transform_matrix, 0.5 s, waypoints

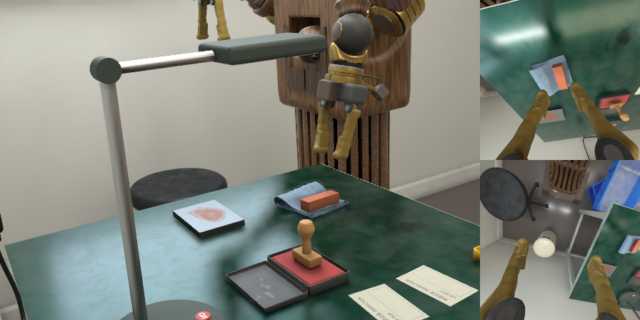R 430 33 1061, 0 0 -100, 0 100 0, 100. L 412 458 873, 26 2 -97, -7 100 0, 38. Camera 1015 1223 1169, -45 -84 -31, -87 49 -7
right matrix: -1.000 0.000 -0.001 0.430 0.000 1.000 -0.003 0.033 0.001 -0.003 -1.000 1.061; gripper: 0.100
left matrix: -0.963 -0.074 0.258 0.412 -0.073 0.997 0.016 0.458 -0.259 -0.004 -0.966 0.873; gripper: 0.038

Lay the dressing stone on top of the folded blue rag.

right matrix: -1.000 0.001 0.001 0.430 0.001 1.000 -0.002 0.034 -0.001 -0.002 -1.000 1.061
left matrix: -0.968 -0.074 0.239 0.410 -0.073 0.997 0.015 0.459 -0.240 -0.003 -0.971 0.876
